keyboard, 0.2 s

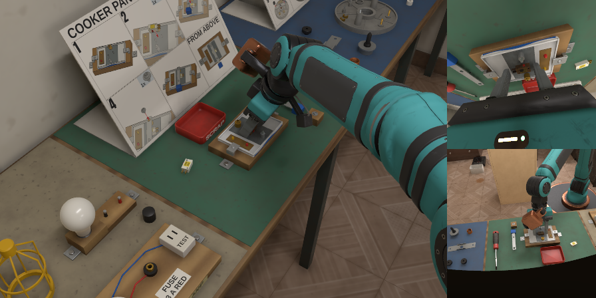R 62 745 801, -32 92 22, -56 0 -83, 48. Camera 788, 0 72 70, 100 0 0

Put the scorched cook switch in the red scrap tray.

> x40
